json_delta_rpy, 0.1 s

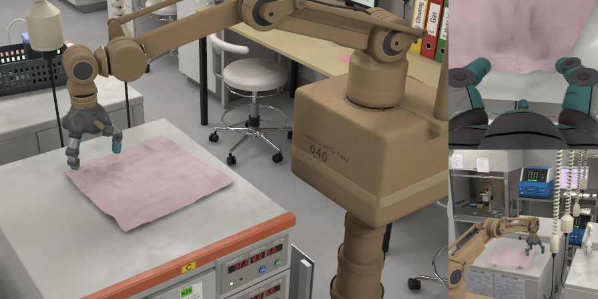R 779 -192 1205, 0 -4 -100, 91 -40 2, 106, tips 0 -63 119, 55 32 120, -55 32 120. Camera 1254 1091 1957, -48 -72 -49, -83 56 0

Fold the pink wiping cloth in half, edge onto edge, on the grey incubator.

{"arm": {"position": {"x": -0.1, "y": -1.8, "z": -0.7}, "rotation": {"roll": -0.4, "pitch": 0.3, "yaw": 0.0}, "grip": 0.79}}
